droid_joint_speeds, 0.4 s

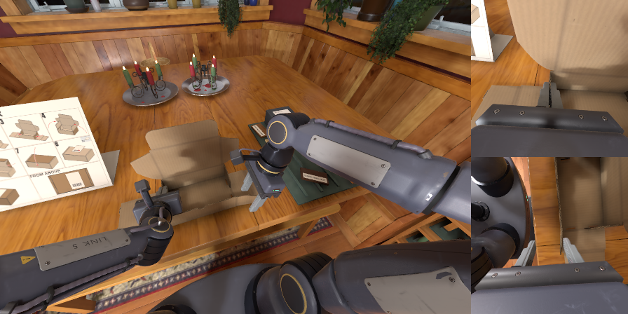R joints -1 -11 16 118 1 73 -74, 280 -136 875, 0 31 -95, 100 1 1, 56. L joints -42 9 -2 143 -112 49 129, 409 104 825, 88 2 -48, 2 -100 0, 2. Torso joints 284. Base. Head -17 46. Camera 46 -24 1299, 66 -20 -72, -29 -96 0

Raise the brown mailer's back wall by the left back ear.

[0.09, -0.19, -0.24, 0.30, -0.02, -0.11, -0.33, 0.49, 0.00, 0.00, 0.00, 0.00, -0.01, 0.00, 0.02, 1.00, -0.001, 0.000, 0.000, 0.000, 0.00, 0.00]
